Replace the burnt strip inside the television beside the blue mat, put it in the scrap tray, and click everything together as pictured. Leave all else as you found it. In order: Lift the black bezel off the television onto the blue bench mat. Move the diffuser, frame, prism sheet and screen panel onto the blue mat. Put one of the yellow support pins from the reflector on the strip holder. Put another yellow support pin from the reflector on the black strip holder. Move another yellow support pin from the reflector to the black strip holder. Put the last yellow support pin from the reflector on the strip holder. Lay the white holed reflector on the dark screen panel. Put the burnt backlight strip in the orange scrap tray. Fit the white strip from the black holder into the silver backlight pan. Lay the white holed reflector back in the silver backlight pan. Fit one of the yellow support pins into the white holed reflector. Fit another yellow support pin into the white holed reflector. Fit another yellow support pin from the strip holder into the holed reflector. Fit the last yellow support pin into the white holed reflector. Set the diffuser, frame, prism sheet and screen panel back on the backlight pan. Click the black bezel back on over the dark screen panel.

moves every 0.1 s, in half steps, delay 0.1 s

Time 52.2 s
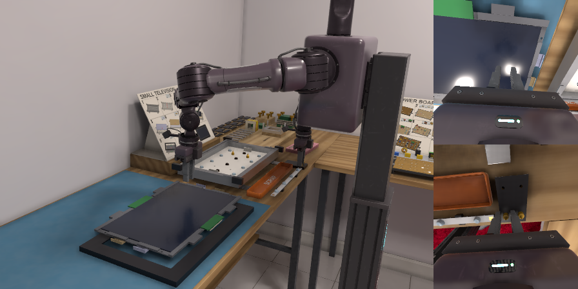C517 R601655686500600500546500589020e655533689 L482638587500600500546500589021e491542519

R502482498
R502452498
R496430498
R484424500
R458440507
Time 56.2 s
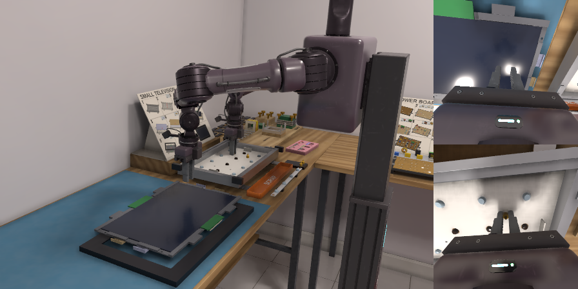C517 R525650702500600500546500589011e592548693 L482638587500600500546500589021e491542519

R510456501
R518436502
R538442498
R568464495
R590482494e578482518
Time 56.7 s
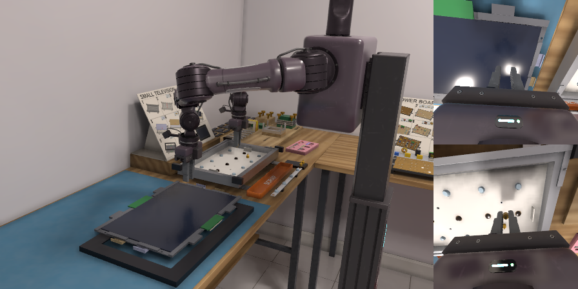C517 R532639702500600500546500589011e599543696 L482638587500600500546500589021e491542519

R602494495e588482513
R606498495
R608498492
R608498492
R606498495
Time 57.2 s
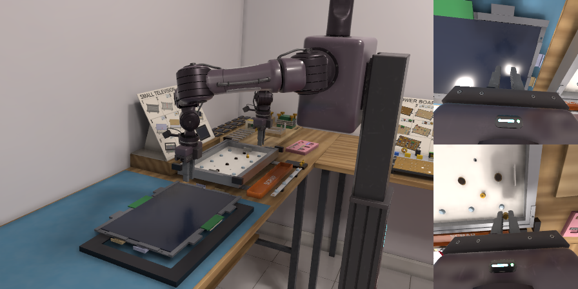C517 R560638701499600500546500589011e625539699 L482638587500600500546500589021e491542519

R608500494
R608500492
R598508493
R580524493
R554540496
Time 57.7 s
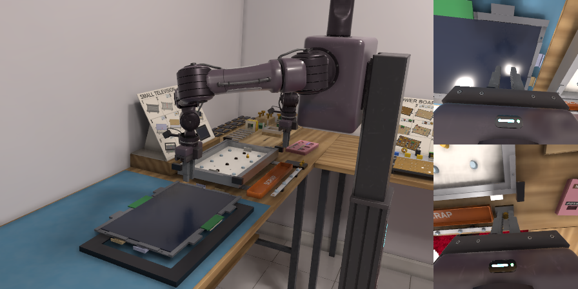C517 R588639700500600500546500589011e651535692 L482638587500600500546500589021e491542519

R524552497
R506546499
R502528498
R502510498
hold
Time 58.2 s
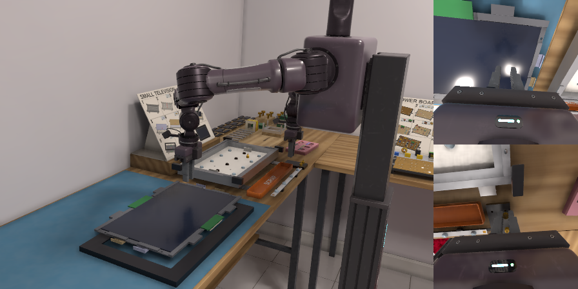C517 R592650700500600500546500589011e651535691 L482638587500600500546500589021e491542519

hold
hold
hold
hold
R500498498
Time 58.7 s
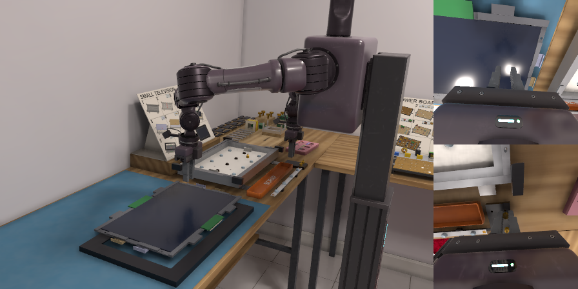C517 R593650700500600500546500589011e651535691 L482638587500600500546500589021e491542519

R498498496
hold
hold
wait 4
R502508500
R502516500
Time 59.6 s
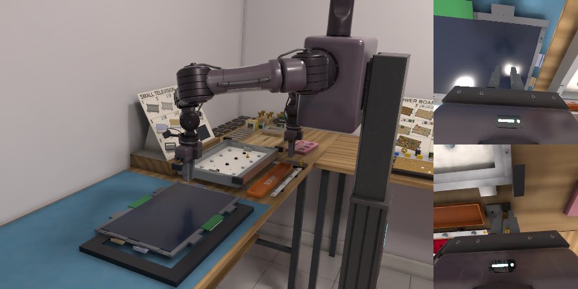C517 R592650700500600500546500589011e651535691 L482638587500600500546500589021e491542519

R500516498
R500512498
R502510498
R502510498
hold
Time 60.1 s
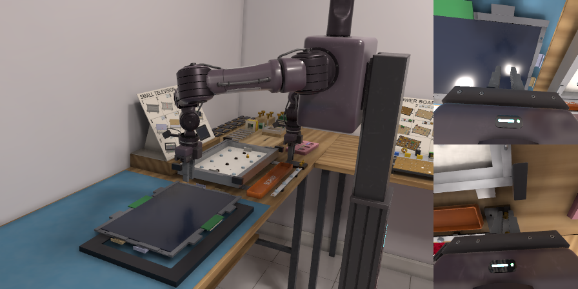C517 R592655700500600500546500589011e649536692 L482638587500600500546500589021e491542519

hold
hold
R500498498500500500510
R500498498500500500509
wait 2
R502482498
